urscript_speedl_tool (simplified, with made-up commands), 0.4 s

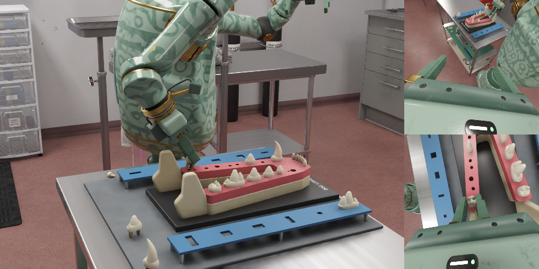R -22 431 1123, 47 86 21, 40 0 -92, 21. L 329 190 1781, -21 54 -81, -95 8 30, 110. Base. Camera 531, 0 32 95, 100 -1 0

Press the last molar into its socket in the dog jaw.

right: speedl(in_tool([0.007, 0.001, 0.004, 0.00, 0.00, 0.00]), a=5)
right: rq_move(255)
left: speedl(in_tool([0.000, 0.000, 0.000, 0.00, 0.00, 0.00]), a=5)
left: rq_move(0)
set_base([0.000, 0.000, 0.000])
